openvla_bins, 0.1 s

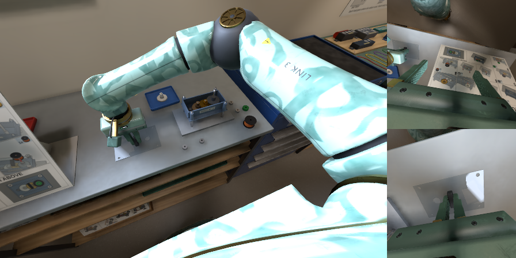R -199 38 498, 0 57 82, -93 31 -21, 11. L -422 26 192, 1 57 82, -94 29 -19, 110. Base. Head -21 55. Camera 1278, 0 -57 -82

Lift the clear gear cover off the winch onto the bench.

128 128 129 128 128 128 16 128 128 128 128 128 128 255 128 128 128 128 128
